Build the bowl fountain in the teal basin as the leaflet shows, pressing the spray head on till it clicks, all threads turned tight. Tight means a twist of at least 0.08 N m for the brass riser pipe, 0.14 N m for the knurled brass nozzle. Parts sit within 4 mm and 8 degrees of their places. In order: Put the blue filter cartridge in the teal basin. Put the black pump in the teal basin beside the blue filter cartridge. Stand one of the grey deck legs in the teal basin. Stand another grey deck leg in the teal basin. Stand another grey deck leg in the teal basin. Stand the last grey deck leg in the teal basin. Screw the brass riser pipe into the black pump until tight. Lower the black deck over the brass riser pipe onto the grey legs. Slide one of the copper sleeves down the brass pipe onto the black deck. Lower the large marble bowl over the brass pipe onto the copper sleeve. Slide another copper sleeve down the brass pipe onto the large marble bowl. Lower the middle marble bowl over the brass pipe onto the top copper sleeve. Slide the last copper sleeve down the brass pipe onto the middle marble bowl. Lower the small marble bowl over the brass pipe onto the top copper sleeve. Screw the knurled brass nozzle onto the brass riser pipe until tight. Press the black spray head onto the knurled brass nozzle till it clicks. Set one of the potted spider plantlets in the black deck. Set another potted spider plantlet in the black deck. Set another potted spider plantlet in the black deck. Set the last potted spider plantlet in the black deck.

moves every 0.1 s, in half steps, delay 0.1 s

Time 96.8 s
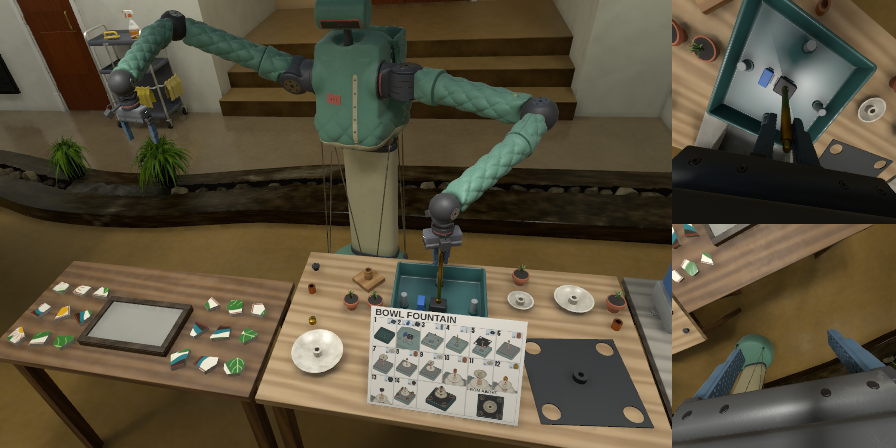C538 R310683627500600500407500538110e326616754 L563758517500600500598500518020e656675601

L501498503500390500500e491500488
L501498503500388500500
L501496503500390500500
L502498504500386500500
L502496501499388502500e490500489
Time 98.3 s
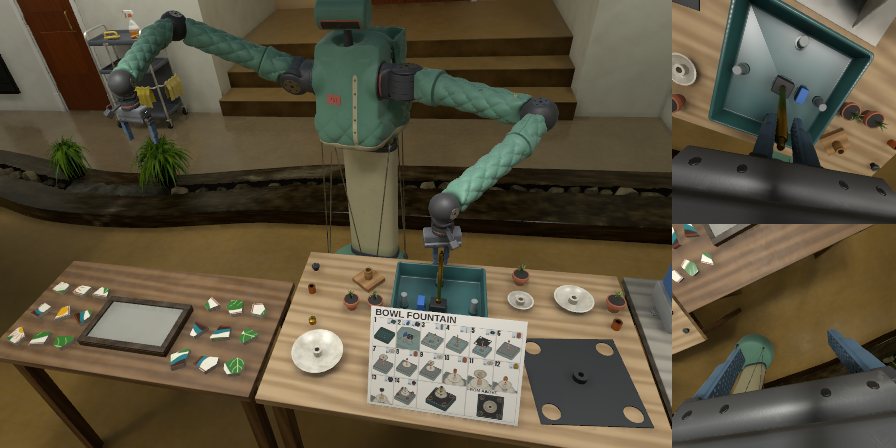C538 R310683627500600500407500538110e326616754 L563758517500600500400500493020e656676601

L502498501500388500500
L501496503500388500500
L501498503500388500500
L501496503500388500500e489498487
L501498503500388500486
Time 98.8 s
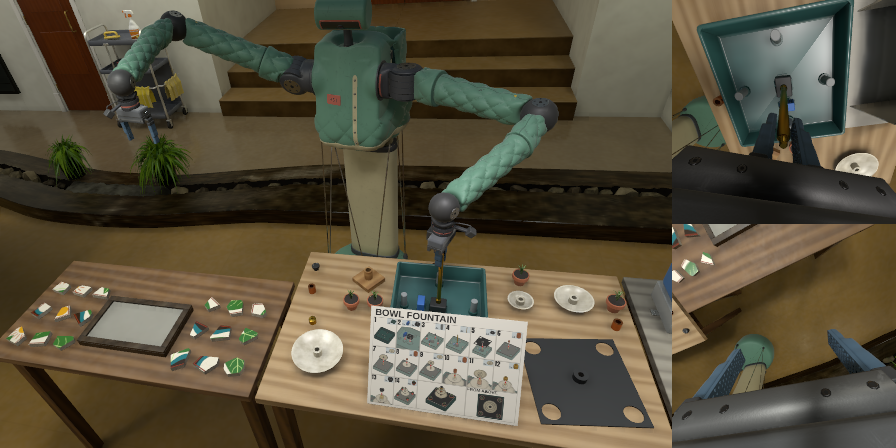C538 R310683627500600500407500538110e326616754 L563758517500600500453500412020e656676601

L501496503500418500500
L501498503500460500500
hold
hold
hold
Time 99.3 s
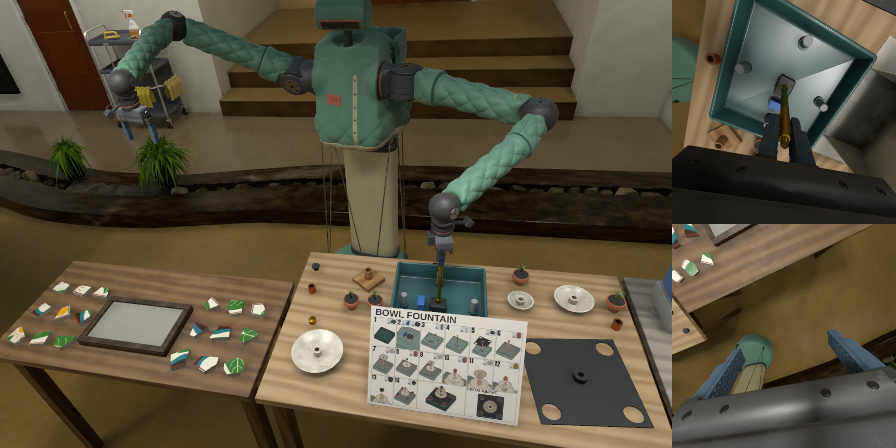C538 R310683627500600500407500538110e326616754 L563758517500600500499500400013e656676601

L502498501500544500500
L502498501500590500500
L501498503500612500500e489496487
L501498503497610501500
L501498503497612501500
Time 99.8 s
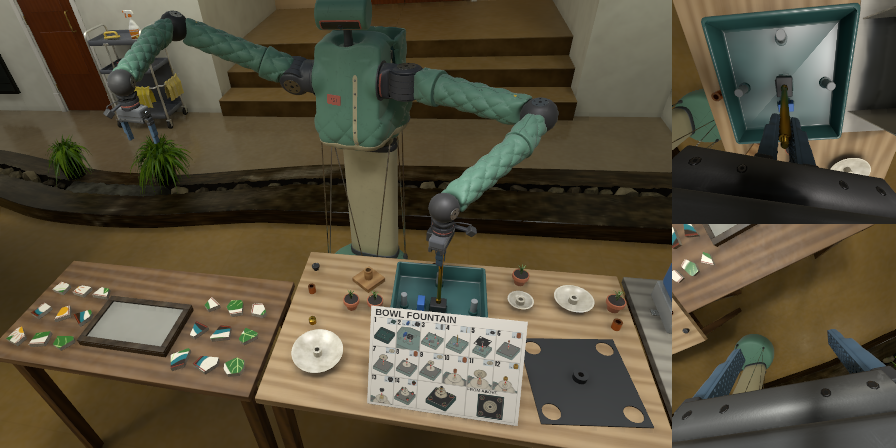C538 R310683627500600500407500538110e326616754 L563758517500600501442501419013e656676601

L502498501499610502500
L500498500500608500500e488498486
L500498500497612501500
L499498502497614501500
L499498502499612502500
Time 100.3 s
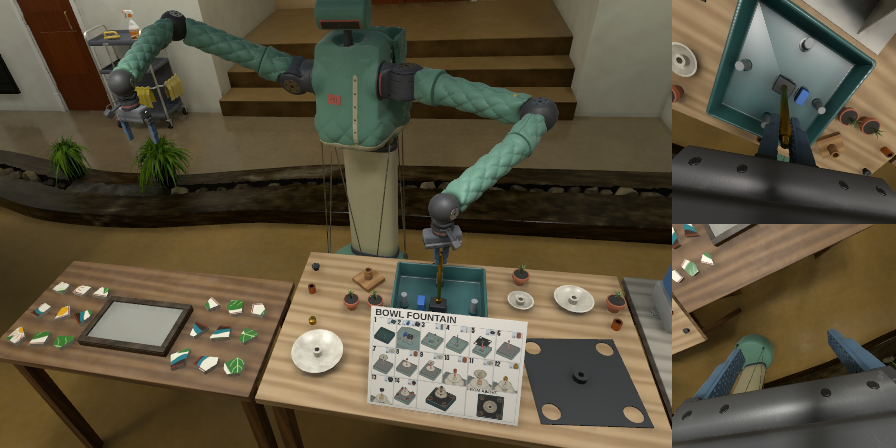C538 R310683627500600500407500538110e326616753 L564758517501600501400500506013e656676600

L499498502499610502500e489498487
L500498500499612502500
L499498502499610502500
L501498503499612502500
L501498503501610503500e493500491
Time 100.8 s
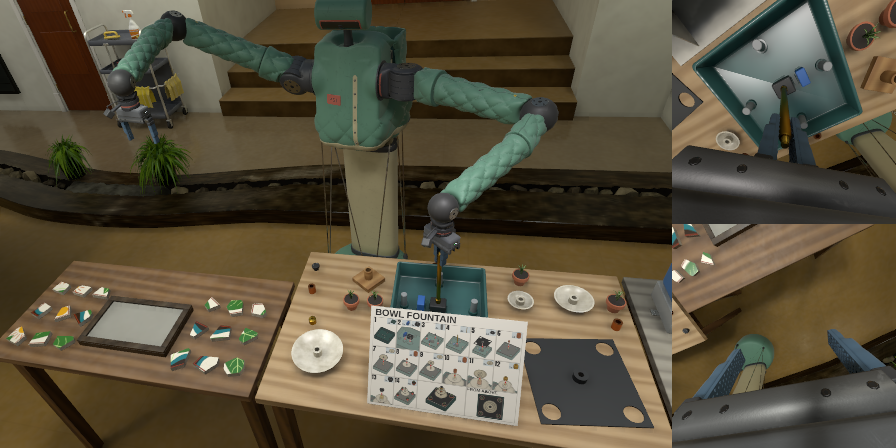C538 R310683627500600500407500538110e326616753 L563758517501600500451501587013e655676600

L501498503501612503500
L499498502501612503500
L499498502501612503500e492502490
L499498502499612502500
L499498502499612502500
